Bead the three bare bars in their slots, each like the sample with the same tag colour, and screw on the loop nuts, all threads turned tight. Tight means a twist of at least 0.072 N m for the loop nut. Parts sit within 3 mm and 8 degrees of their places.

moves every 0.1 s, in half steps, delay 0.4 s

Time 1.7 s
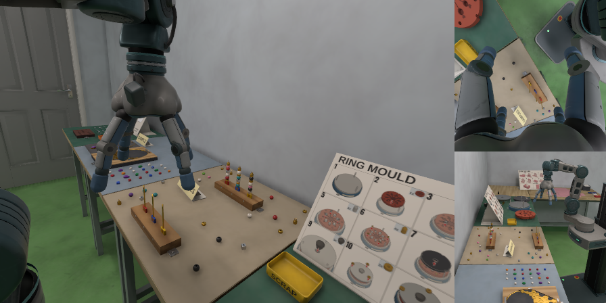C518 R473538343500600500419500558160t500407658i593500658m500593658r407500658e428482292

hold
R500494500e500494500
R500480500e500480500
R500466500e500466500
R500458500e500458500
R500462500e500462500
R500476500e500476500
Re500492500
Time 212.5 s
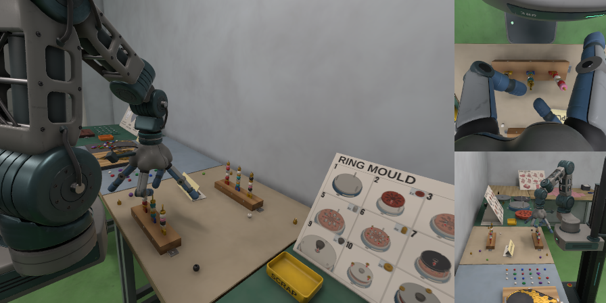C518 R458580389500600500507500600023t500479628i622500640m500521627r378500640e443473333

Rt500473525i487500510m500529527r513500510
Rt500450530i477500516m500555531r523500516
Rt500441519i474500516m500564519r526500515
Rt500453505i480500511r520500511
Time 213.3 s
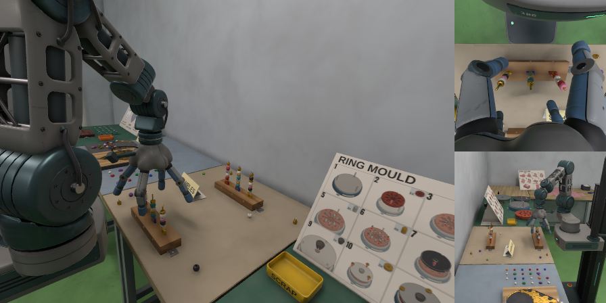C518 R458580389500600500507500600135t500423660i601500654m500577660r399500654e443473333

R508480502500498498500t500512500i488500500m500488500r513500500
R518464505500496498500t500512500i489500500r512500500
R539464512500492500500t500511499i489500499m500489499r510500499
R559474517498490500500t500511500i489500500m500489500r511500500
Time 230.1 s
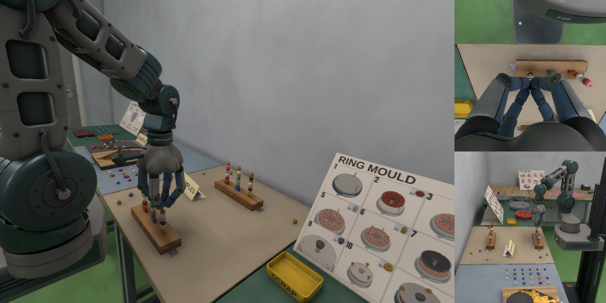C518 R468577377500600500507500600011t500486657i514500658m500515658r485500658e440472324

Rt500501499i497500498m500497498r503500498
R500502502t500501500i500500499m500501500r501500500
Rt500498500i502500500m500502500r498500500e494502506
R500496500t500496500i504500500m500504500r496500500
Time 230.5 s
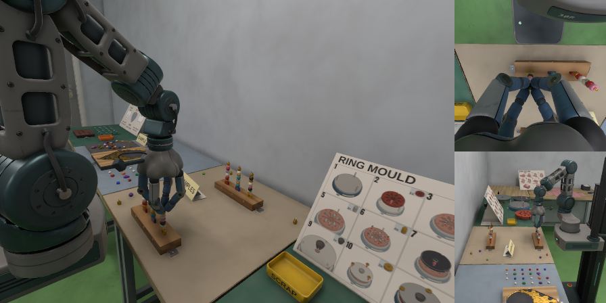C518 R468580377500600500507500600011t500486657i514500658m500515658r485500658e440472325

R498478500t500489500i511500500m500510500r489500500
R502464504t500488500i512500500m500511500r488500500
R507466516500498500500r491500500
R514474535500494500500t500496500r496500500
R525480561498488500500i501500500
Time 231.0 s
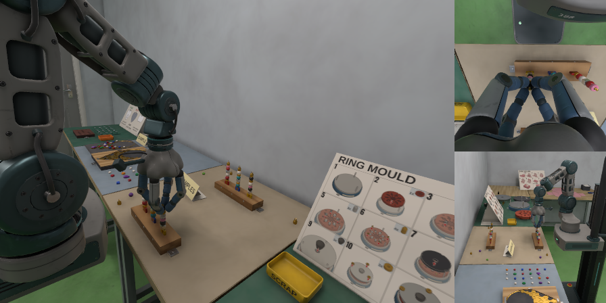C518 R468579377500600500507500600015t500484657i517500658m500517658r483500658e439472325

R534482580500482500500
R538484592500474500500
R540484596500468498500
R541488598502466498500
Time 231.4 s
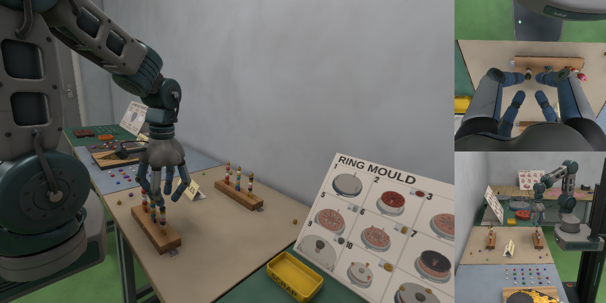C518 R470572382500600500504500600037t500472657i528500658m500528658r472500658e442472327

R541490598502466498500
R541492598502466498500
R539492598502466498500
R539494598500466498500
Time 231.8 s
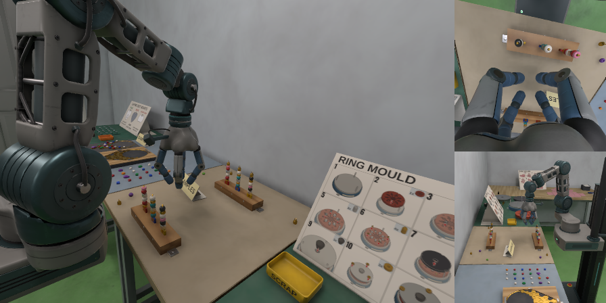C518 R477569399500600500487500599037t500472657i528500658m500528658r472500658e449473340

R541496598502466498500
R541500600502466498500e534536584
R541502598502466496500
R540504596502466496500
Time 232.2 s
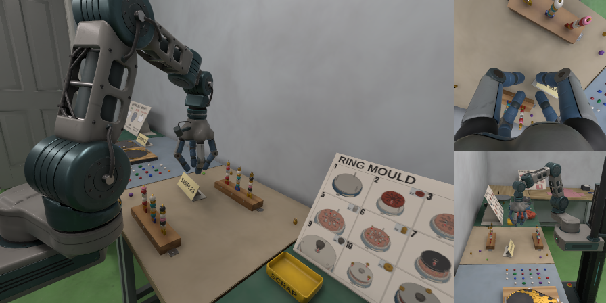C518 R486567420500600501462500593037t500472657i528500658m500528658r472500658e458477357

R539506598502466498500
R541510598502466498500
R541514598502466498500
R541518598502466496500
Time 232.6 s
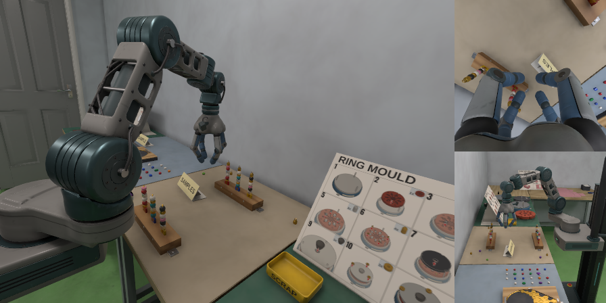C518 R495567441501600501440500580038t500472657i528500658m500528658r472500658e466484376

R540524596502466496500
R540530594502466496500
R540538592502466498500
R538548588502468498500
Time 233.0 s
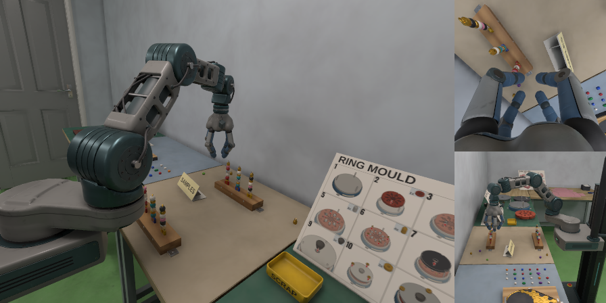C518 R503568462500600501422500562038t500472657i528500658m500528658r472500658e472493396

R534560582502468496500
R527572565502472496500
R520578549502476496500
R513568527502484496500
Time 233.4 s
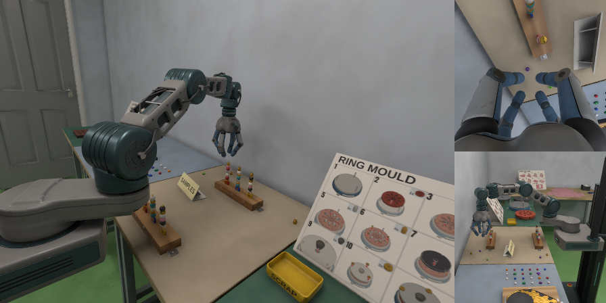C518 R511574482501600502408500540038t500472657i528500658m500528658r472500658e477507417

R507552512500492498500
R506532504
R502518502
R500506500502500498500
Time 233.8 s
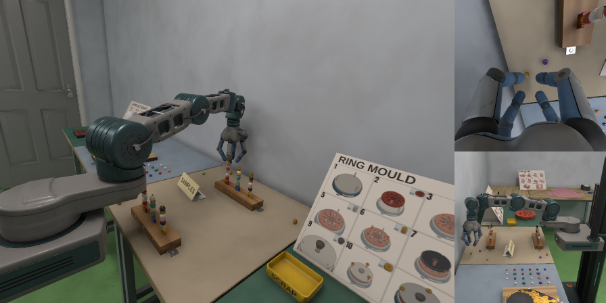C518 R517591496501600502402501518038t500472657i528500658m500528658r472500658e477527434

hold
R502500500
hold
hold
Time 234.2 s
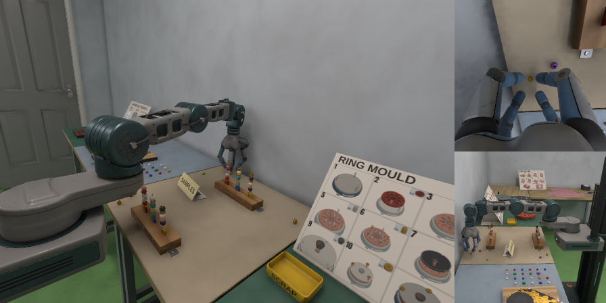C518 R518597497502600502401501516038t500472657i528500658m500528658r472500658e477530435

hold
R500500500
hold
R500508500
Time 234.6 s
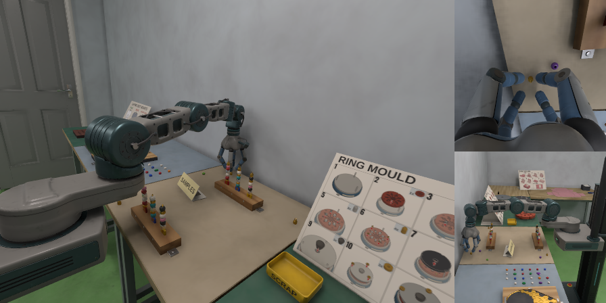C518 R518597497502600503401502516038t500472657i528500658m500528658r472500658e477530435

R500520500
R500528502
R502528502
R502522500
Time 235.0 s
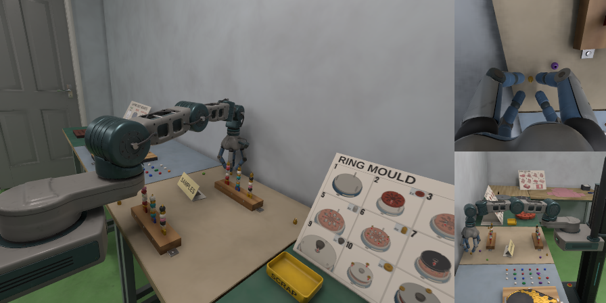C518 R518597497502600503401502516038t500472657i528500658m500528658r472500658e477530435

R500514500
hold
hold
hold
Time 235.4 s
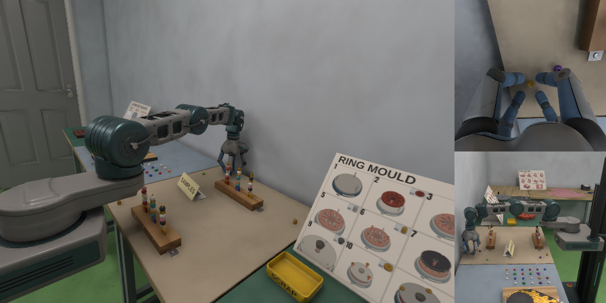C518 R518603498502600503401502516038t500472657i528500658m500528658r472500658e477533436

Rt500505500i495500500m500495500r506500500
hold
Rt500505500i495500500m500495500r506500500
Rt500505500i495500500m500494500r506500500
Rt500505500i495500500m500495500r506500500
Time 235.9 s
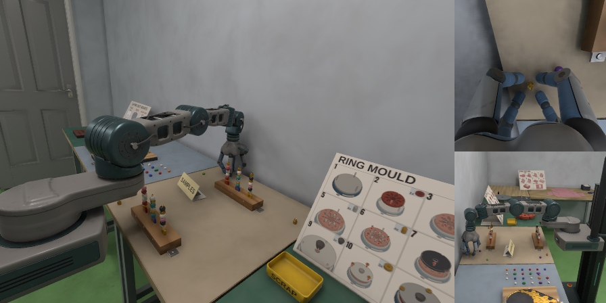C518 R518604498502600503401502516037t500472657i528500658m500528658r472500658e477533436

Rt500505500i495500500m500494500r506500500
Rt500505500i495500500m500494500r506500500
Rt500505500i495500500m500494500r506500500
Rt500505500i495500500m500494500r506500500
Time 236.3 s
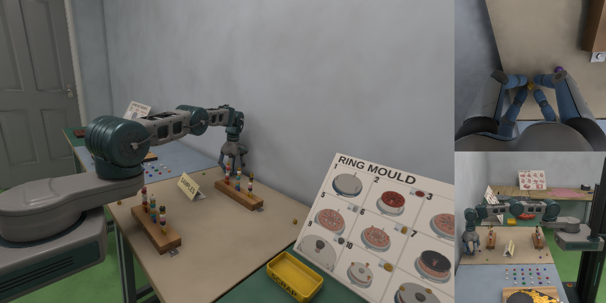C518 R518604498502600503401502516024t500479657i522500658m500522658r479500658e477533436

Rt500505500i495500500m500494500r506500500
Rt500501499i497500498m500497498r503500498
R500502500t500504497i493500496m500493496r508500495
Rt500505497i491500495m500491495r509500494
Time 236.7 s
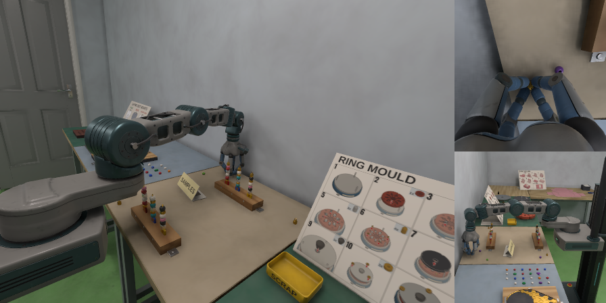C518 R518604498502600503401502516011t500485658i516500658m500515658r486500658e477533435

Ri492500496m500492496
hold
Rt500504498
Rr508500496
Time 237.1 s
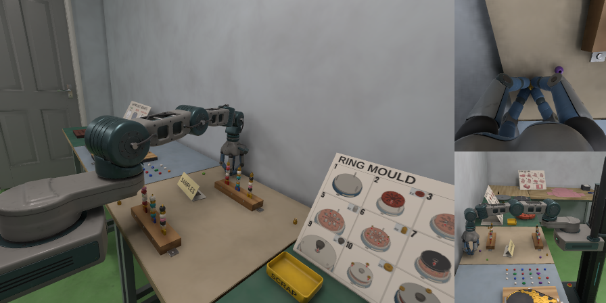C518 R518604498502600503401502516009t500486657i515500658m500514658r487500658e477533436

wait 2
R500482500
R500464498e502490498
R491460488500498500500e507470480
R479468473500496500500e508446460
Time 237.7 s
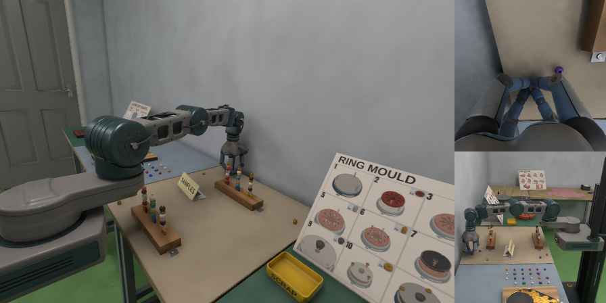C518 R518604498502600503401502516008t500486657i515500658m500514658r488500658e477533436

R466470450500492500500e501414440
R453470434500488502500e495404428
R442470423500484502500
R438470417498482502500
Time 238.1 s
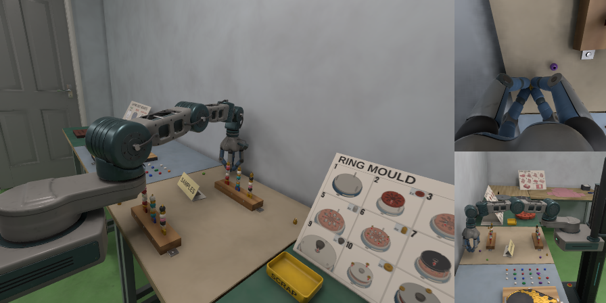C518 R516597495503600503401502515008t500486657i515500658m500514658r488500658e478526431

R436472415498480502500
R438472417498478502500
R438474417498478502500
R438474417500478502500
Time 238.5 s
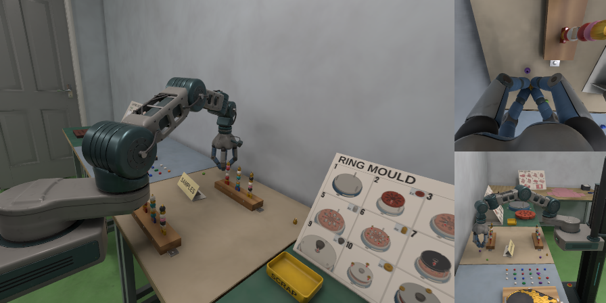C518 R506592482503600503400502506008t500486657i515500658m500514658r488500658e476511419

R438476417500478502500
R438476417498478502500
R436476417498480502500
R436476417498480502500e468466420
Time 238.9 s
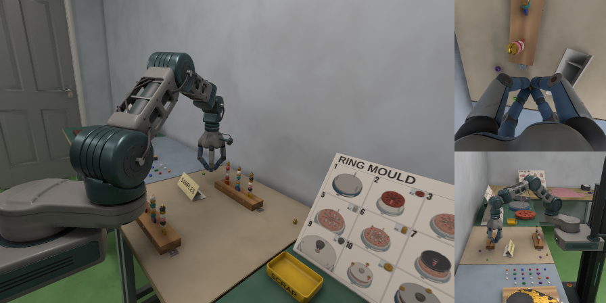C518 R493586464502600503400503490008t500486657i515500658m500514658r488500658e470496401

R438476417498480502500
R438478417498478502500
R438478417498478502500
R438478417498478502500
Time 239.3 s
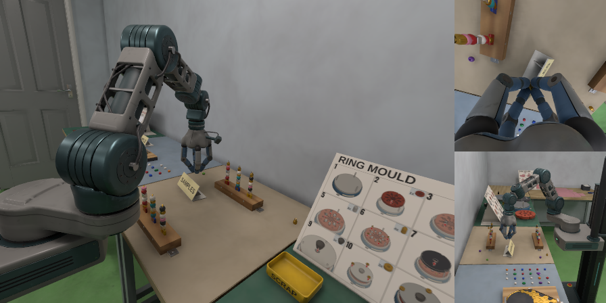C518 R480581446502600504403503476008t500486657i515500658m500514658r488500658e462485383

R436480417498480502500
R436482417498480502500
R440482419498480502500
R443484425498480502500
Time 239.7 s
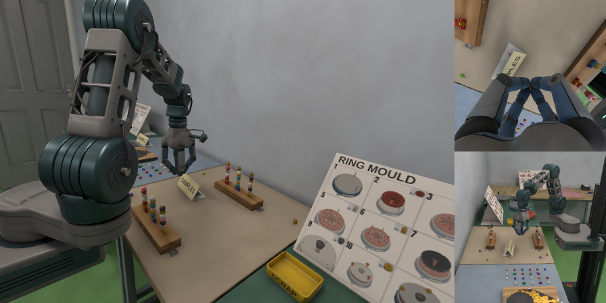C518 R466576428501600504408502461008t500486657i515500658m500514658r488500658e455478365

R455490440498484502500
R466496456498488500500e486496459
R481502475498492500500
R490506490
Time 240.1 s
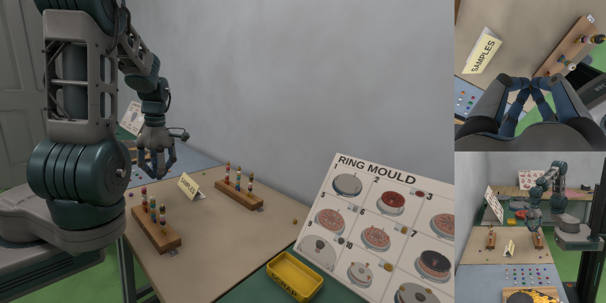C518 R453573410500600504415502448008t500486657i515500658m500514658r488500658e449473347

hold
R500502500
R498498500500500502500
R500500500
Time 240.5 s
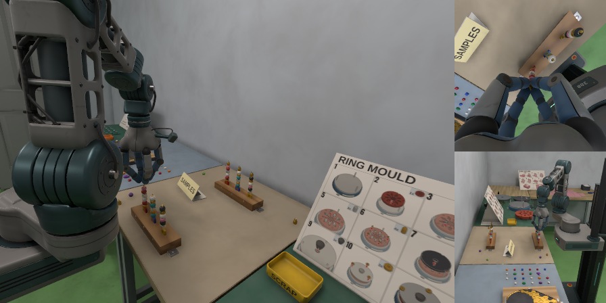C518 R447572402500600504419502441008t500486657i515500658m500514658r488500658e446472337

hold
R500500500
R500498500500496500500
R500500500500464500500
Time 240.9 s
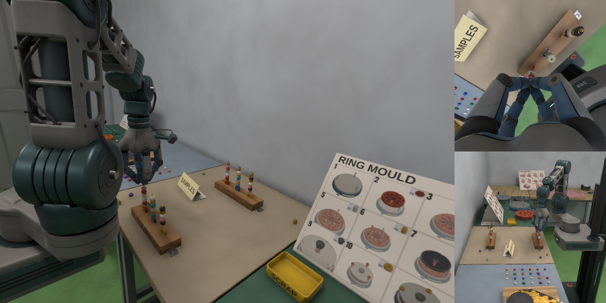C518 R447573402499600503419501441008t500486657i515500658m500514658r488500658e446472337

R498502500500428500500
R500502500500410500500m501492496r507500497
R500502498500410500500
R500504498500442500500
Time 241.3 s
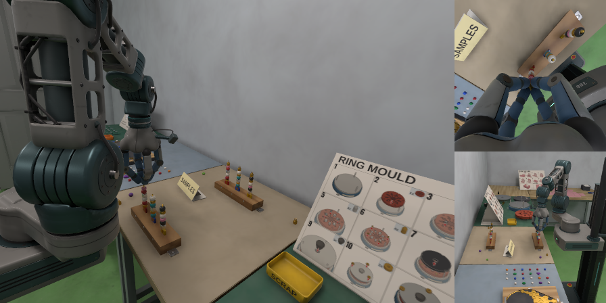C518 R447573402499600503422501438008t500486657i515500658m500514658r488500658e447472337

R500508500500478500500
R500512500
R500512500
R500508500
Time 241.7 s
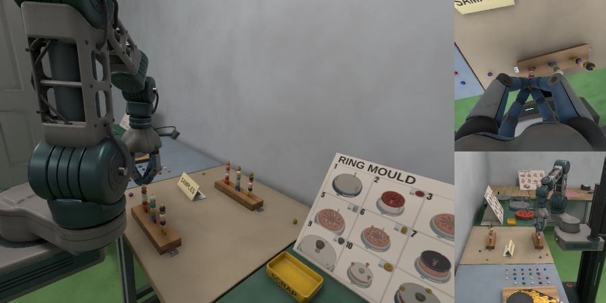C518 R446573401497600502472501404008t500486657i515500657m500514658r487500658e448472338

hold
hold
R498500502500518500500
R498500502500542500500t500507497i488499494m501488493r511499494
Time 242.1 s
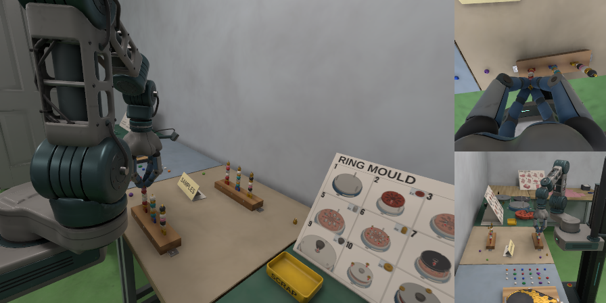C518 R447576401497600502476501403008t500486657i515500657m500513658r487500658e449472339

R500500502500576500500t500508496i486499492m501486492r513499493e490502496
R500500502500604500500m501486492r513499493
R500500502500616498500i486499492m501486492r513499493
R500500502500618500500i486499493m501486492r513499493
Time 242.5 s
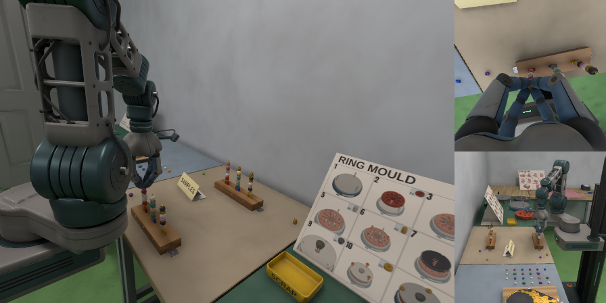C518 R447576401497600502467501406008t500486657i515500657m500513658r488500658e449472339

R500500502502618500500
R500500502502618500500
R500500502500618500500e502500506
R502500502500618500500
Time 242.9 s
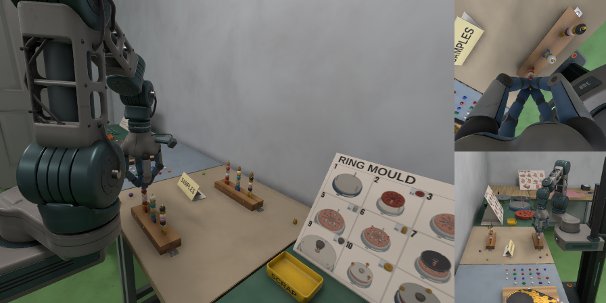C518 R447576402500600503412501453007t500487657i515500657m500513657r488500658e447472339

R502500502500618500500e506500508
R500500500500618500500
R502500500500618502500i486499493m501487493r513499493
R500500500500618500500e506498508
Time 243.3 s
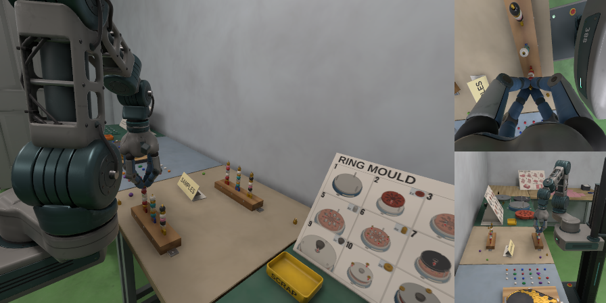C518 R447576402503600502412502547007t500486657i515500657m500513657r488500658e446472339

R500500500500618500500
R502500500500618502500
R500498498502618500500
R500500498500618500500e502500504
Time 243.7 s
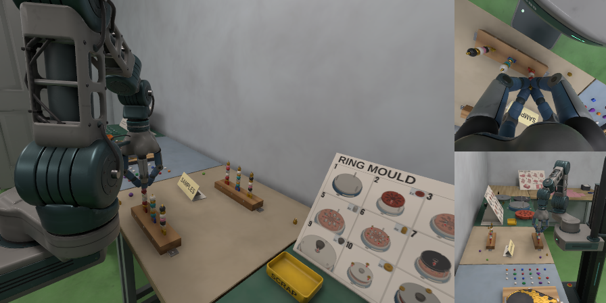C518 R447576401504600500469501595007t500486657i514500657m500513657r488500658e446473340

R500500500500618500500
R500500500500618500500
R498500498502618500500
R498500500502618500500
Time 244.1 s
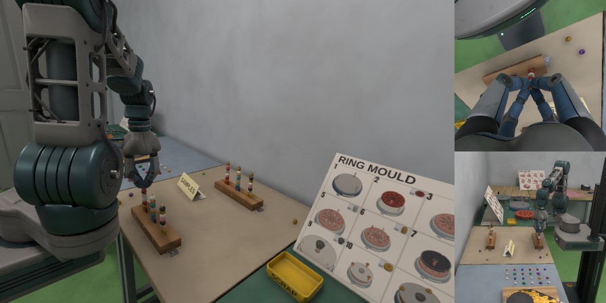C518 R447576401502600497553501585008t500486657i514500657m500513657r488500658e446473342

R498500500500618502500e502500496
R498500500500618502500
R498500500500616500500
R498498500502618500500
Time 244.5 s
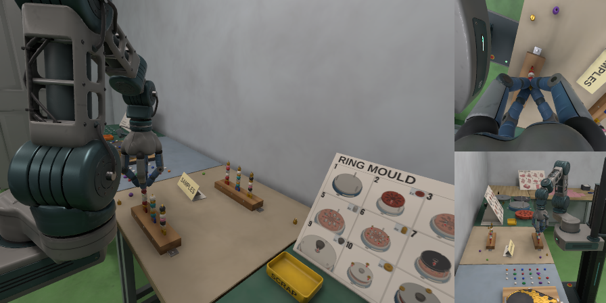C518 R447576401500600497599501514008t500486657i514500657m500513657r488500658e446473342

R498500502502618500500
R498500502500610500500
R498498502500570500500
hold
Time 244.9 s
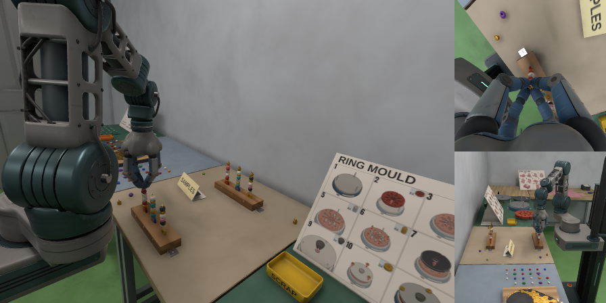C518 R447576401497600499575501434008t500487657i514500657m500513657r488500658e446473341

hold
Ri486499492m501486493r513499493
R498500500500500500500t500506497i489499494m501490495r510499495
R498500500500498500500t500502499i496500498m500496498r503500498
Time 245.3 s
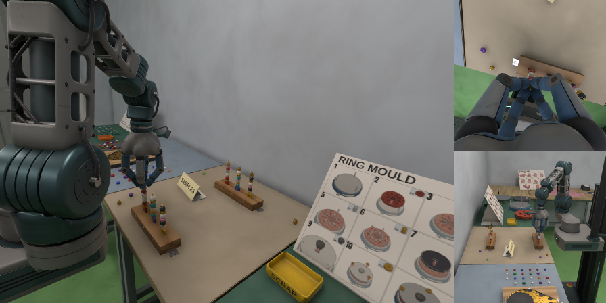C518 R447576401497600501520501402008t500487657i514500657m500513657r488500658e444473339

Rt500499500i501500500m500501500r499500500
R500502502500492500500t500497500i503500500m500503500r497500500
R502504502500482500500t500496500i503500500m500504500r496500500
R502504500502442500500
R502502500504402500500t500499500
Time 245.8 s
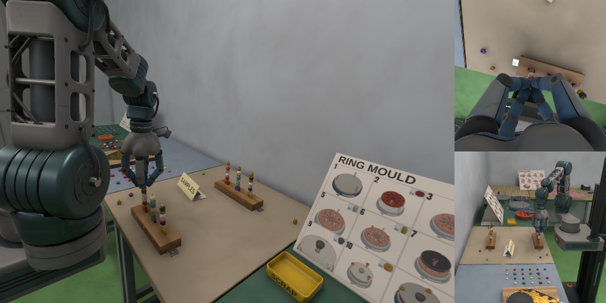C518 R447576401497600501520501402009t500486657i516500658m500514658r487500658e444473339

R500500500504384498500r497500500
R500500500502380498500t500499500
R500500500502380498500
R500500500504380498500
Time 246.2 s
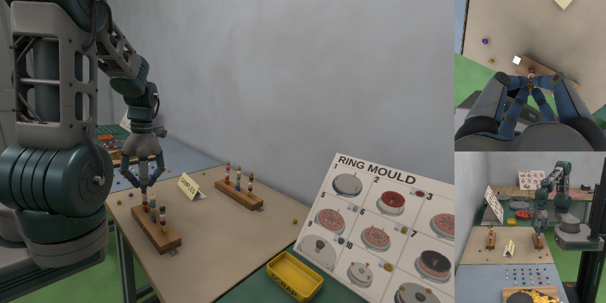C518 R447576401497600501548503412016t500482657i518500658m500518658r484500658e445473340

R500500500504380498500
R500500500502380498500
R500500500502380498500
R500500500502380498500
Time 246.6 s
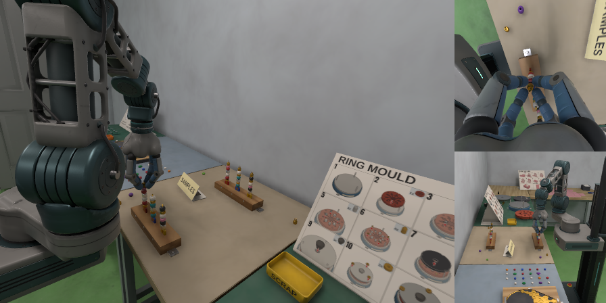C518 R447576401497600501598503482018t500482657i518500658m500518658r481500658e447472340

R500500500502378498500
R500500500502378498500
R500500500500380498500
R500500500502380498500
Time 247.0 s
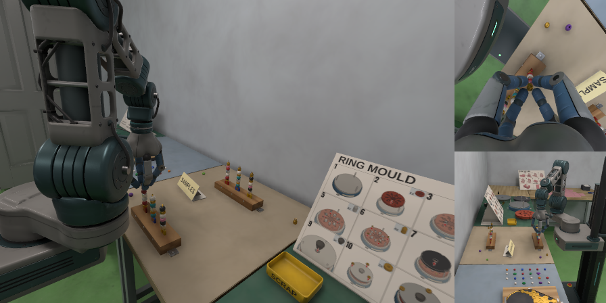C518 R447576401497600501576501565018t500481657i518500658m500518658r481500658e449472340

R500500500502380498500e496500502
R500500500502380498500
R500500498500380498500
R500500502500380498500
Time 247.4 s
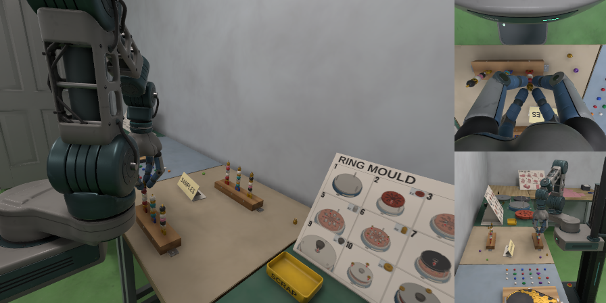C518 R447576401498600500497500600018t500481657i518500658m500518658r481500658e450472341

R500500502500380498500e494500500
R500498500502380498500
R498500498500380498500
R500502502500378498500e500498500
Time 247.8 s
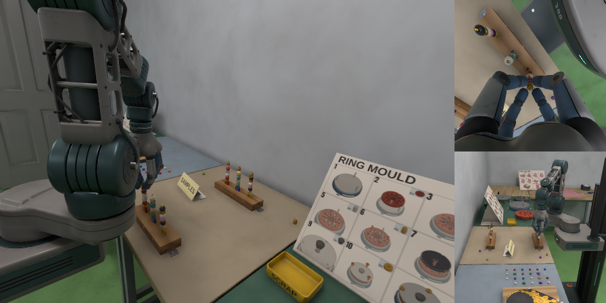C518 R447576401499600500421499561018t500481657i518500658m500518658r481500658e451472341

R500500500500378500500
R500498496500380500500
R502500500500380500500
R500502502500388500500
